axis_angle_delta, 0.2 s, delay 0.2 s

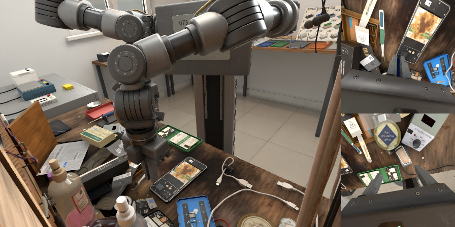R 370 -140 92, 0 0 -100, -41 -91 0, 88. L 588 -20 44, 0 0 -100, 26 97 0, 8. Base. Camera 912 215 425, -80 -39 -47, -38 92 -11

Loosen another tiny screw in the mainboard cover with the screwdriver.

right position: 0.0 0.0 0.0
left position: 0.1 0.1 0.2; rotation: -0.01 0.01 -1.00 41.7; gripper: 0.0
base: 0.0 0.0 0.0
